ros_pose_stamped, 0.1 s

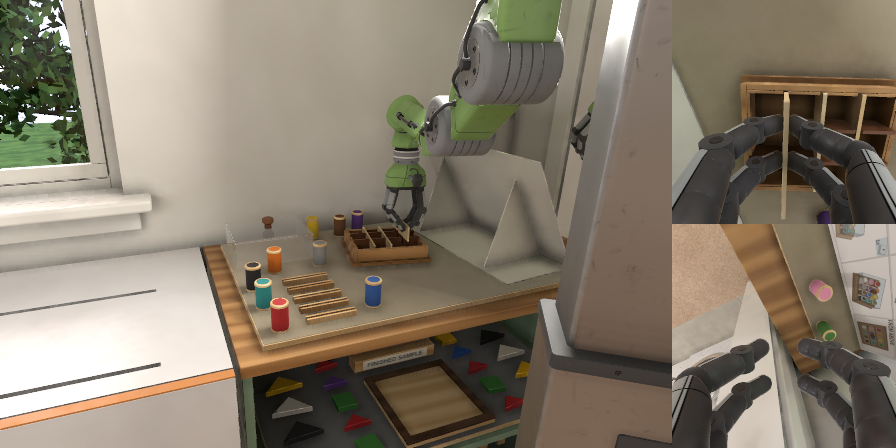R 709 -53 250, 22 20 -96, -27 95 14, 24, tips 18 -20 147, 18 20 147, -18 20 147, -18 -20 147. L 482 368 95, -5 -3 -100, -43 90 0, 0, tips 18 8 145, 18 -6 146, -18 -6 146, -18 8 145. Base. Camera -588 233 494, 90 26 -35, 28 -96 1
right_pose: {position: {x: 0.7094, y: -0.0527, z: 0.2500}, orientation: {x: -0.125, y: 0.981, z: 0.085, w: 0.122}}
right_gripper: {position: 0.0235}
right_thumb: {thumb_x: 0.0184, thumb_y: -0.0198, thumb_z: 0.1467}
right_index: {index_x: 0.0184, index_y: 0.0197, index_z: 0.1465}
right_middle: {middle_x: -0.0184, middle_y: 0.0197, middle_z: 0.1465}
right_ring: {ring_x: -0.0184, ring_y: -0.0197, ring_z: 0.1465}
left_pose: {position: {x: 0.4822, y: 0.3684, z: 0.0947}, orientation: {x: 0.222, y: -0.975, z: 0.009, w: 0.030}}
left_gripper: {position: 0.0000}
left_thumb: {thumb_x: 0.0185, thumb_y: 0.0080, thumb_z: 0.1455}
left_index: {index_x: 0.0184, index_y: -0.0057, index_z: 0.1458}
left_middle: {middle_x: -0.0184, middle_y: -0.0056, middle_z: 0.1455}
left_ring: {ring_x: -0.0184, ring_y: 0.0080, ring_z: 0.1454}
base: {forward: 0.0000, left: 0.0000, turn_left: 0.000}

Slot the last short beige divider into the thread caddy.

right_pose: {position: {x: 0.7095, y: -0.0525, z: 0.2501}, orientation: {x: -0.125, y: 0.981, z: 0.086, w: 0.122}}
right_gripper: {position: 0.0234}
right_thumb: {thumb_x: 0.0184, thumb_y: -0.0203, thumb_z: 0.1461}
right_index: {index_x: 0.0184, index_y: 0.0200, index_z: 0.1466}
right_middle: {middle_x: -0.0184, middle_y: 0.0200, middle_z: 0.1466}
right_ring: {ring_x: -0.0184, ring_y: -0.0200, ring_z: 0.1466}
left_pose: {position: {x: 0.4824, y: 0.3690, z: 0.0895}, orientation: {x: 0.220, y: -0.975, z: 0.009, w: 0.036}}
left_thumb: {thumb_x: 0.0185, thumb_y: -0.0121, thumb_z: 0.1339}
left_index: {index_x: 0.0184, index_y: 0.0234, index_z: 0.1278}
left_middle: {middle_x: -0.0184, middle_y: 0.0214, middle_z: 0.1285}
left_ring: {ring_x: -0.0184, ring_y: -0.0209, ring_z: 0.1275}
base: {forward: 0.0002, left: 0.0001, turn_left: 0.000}
